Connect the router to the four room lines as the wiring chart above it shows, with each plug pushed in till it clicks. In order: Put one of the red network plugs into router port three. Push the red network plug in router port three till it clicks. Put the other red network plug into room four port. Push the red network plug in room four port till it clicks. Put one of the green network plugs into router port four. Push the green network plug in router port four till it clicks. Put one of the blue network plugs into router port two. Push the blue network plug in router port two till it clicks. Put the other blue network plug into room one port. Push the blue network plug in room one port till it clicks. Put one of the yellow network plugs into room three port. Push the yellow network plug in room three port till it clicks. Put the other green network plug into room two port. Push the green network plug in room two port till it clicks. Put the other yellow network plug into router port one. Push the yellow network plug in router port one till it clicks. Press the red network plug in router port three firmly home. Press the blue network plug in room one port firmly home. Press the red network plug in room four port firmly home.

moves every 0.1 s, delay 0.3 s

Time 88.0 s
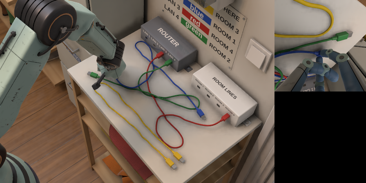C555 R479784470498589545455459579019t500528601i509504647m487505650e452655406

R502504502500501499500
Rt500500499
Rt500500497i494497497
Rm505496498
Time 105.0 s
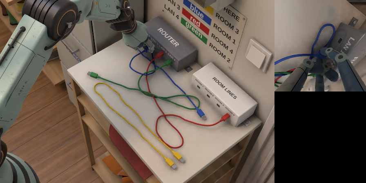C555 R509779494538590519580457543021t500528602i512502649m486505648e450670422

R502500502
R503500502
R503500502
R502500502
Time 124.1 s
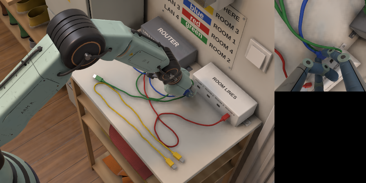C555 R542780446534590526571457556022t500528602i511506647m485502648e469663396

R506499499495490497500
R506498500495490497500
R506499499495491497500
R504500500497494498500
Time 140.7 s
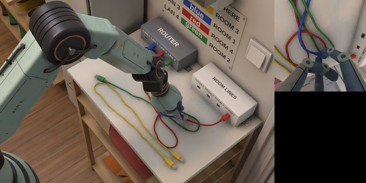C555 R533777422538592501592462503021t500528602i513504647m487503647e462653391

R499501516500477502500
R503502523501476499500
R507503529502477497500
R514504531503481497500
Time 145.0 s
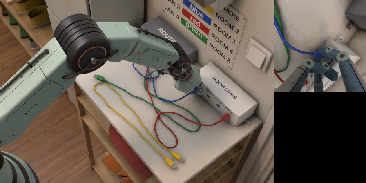C555 R550778448534591525573458553020t500528603i513500646m487499646e471667397

hold
hold
Rt500500499i507504499m493504499
Rt500501500
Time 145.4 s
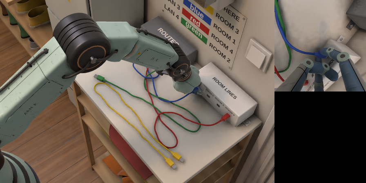C555 R549779447535590525573457553020t500528602i513502647m487502647e471666397

Ri507504499m493504499
Ri506505501m494505501
Rt500499498i501504501m499504501
Ri499503501m501503501
Rt500499498i498502500m502502500
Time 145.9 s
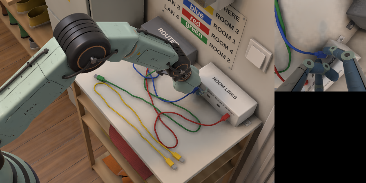C555 R549779447535590525573457553030t500529603i519506646m481505645e471666397

Ri498501500m502501500
hold
Rt500500501m501501500
hold
Rt500500502
R499500500499500501500
R498500499497499505500
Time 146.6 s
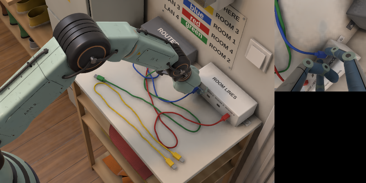C555 R549779447535590525573457553031t500528601i518510646m482510646e471666397

R496500497494499509500
R496500496492499510500
R496499496491498511500
R496499497492498511500
R497500497493498510500
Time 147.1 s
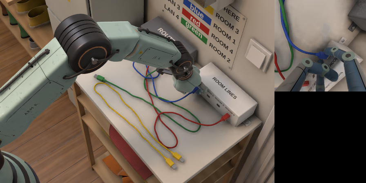C555 R548779447528594521575465556031t500528602i518510646m482511646e472668397

R498500498495499506500
R499500499
hold
hold
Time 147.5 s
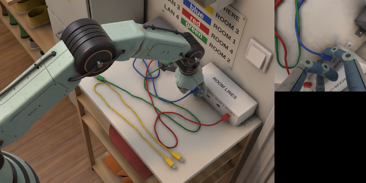C555 R546779445511599509578485561031t500528602i518510646m482511646e475674399

Ri493496501m507496501
hold
Ri493496501m507496501
Ri493496499m507496499
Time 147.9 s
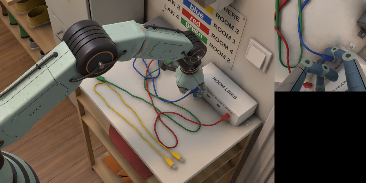C555 R546779444511599508578486561031t500528602i518510647m482511646e475674399

hold
Ri496498499m504497499
Ri494498498m506496497
Ri492497497m509495496
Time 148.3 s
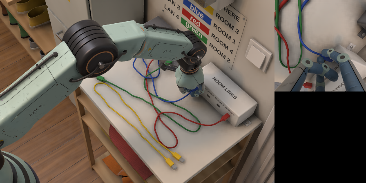C555 R546779444511599508578486561018t500528602i510505648m490506648e475674399

Rt500500498i491497496m511495495
Ri490497495m512496494
Rt500500498i489498494m513497494
Ri487498493m513498493
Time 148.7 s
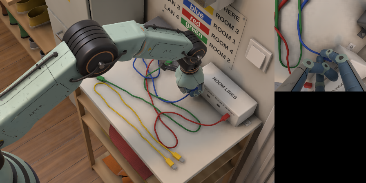C555 R546779444511599508578486561015t500528602i508504648m491504647e475674399

R500500500
R502500502
R505500505t500500502i499501500m500502500
R506500506i499503500m499504500
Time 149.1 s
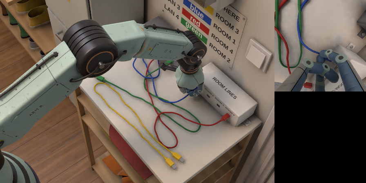C555 R546779444511599508578486561013t500528600i507503647m493503647e475674399

R507499507i498506501m500507501
R508499507i498511501m501512501
R508500506t500500498i498514502m501515502
R508500506i501516504m500515504
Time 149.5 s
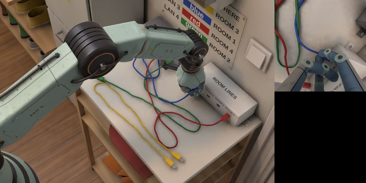C555 R547778446510599508578487561013t500528602i507499645m492499645e476677400

R507501505
hold
hold
R501501502
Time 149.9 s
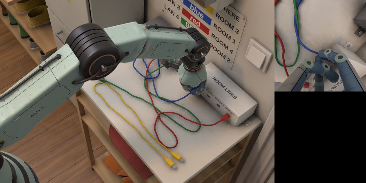C555 R548778446510599508578487561013t500528600i507500646m492500646e476678401

R497501498
R498502499
Rt500500503i499499499m502499499
R502501502t500500502i499496498m502496498
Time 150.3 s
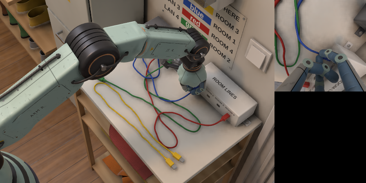C555 R547778446510599508578487561014t500528600i507503647m492503647e476677400

Rt500500499i498495497m503495496
Ri508503500m493504500
Ri506505500m494505500
Ri505507500m495507500
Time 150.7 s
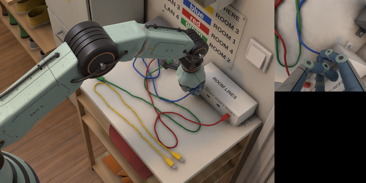C555 R547778446511599508578486561014t500528602i508503647m492503647e475676400

Ri508507500m495508499
Rt500500501i507505501m494510500
Rm491511502
Rt500500502i502501501m492506503
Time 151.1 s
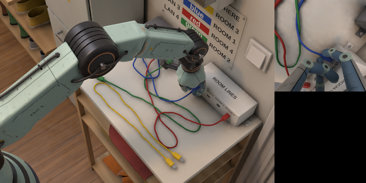C555 R547779446511599508578486561024t500528599i514509646m486508645e475676400

Rt500500502m497498502
Rm501495500
Rm503495499
hold
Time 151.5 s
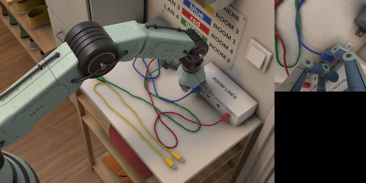C555 R547778446511599508578486561036t500528601i519512647m478517648e475676400

hold
R492491491
R483483482501503499500
R480481474502513497500
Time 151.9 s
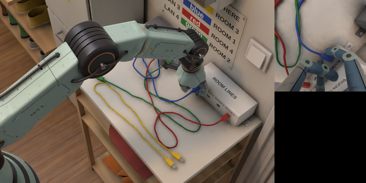C555 R547778446511599508578486561033t500528602i519512647m480512647e475676400

R481485468502522496500
R485491465502527496500
R489497466502529495500
R491500467501529494500
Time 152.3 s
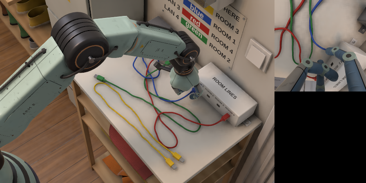C555 R540772435517598509587481546033t500528602i519512647m480512647e468661394

R492501467500529494500
R492502466499529494500
R493502467499529494500
R493503468498529494500
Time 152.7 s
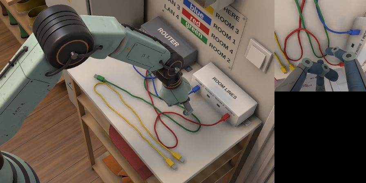C555 R536771420527596502596473505033t500528602i519512647m480512647e463652388

R494504468497529494500
R495504468497529494500
R495504468497528495500
R495504471497521496500
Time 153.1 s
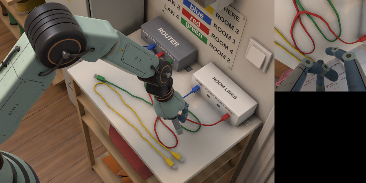C555 R533772407533594489589465469033t500528602i519512647m480512647e461650386

R496503477497513497500
R498502487499507499500
R499501496
hold
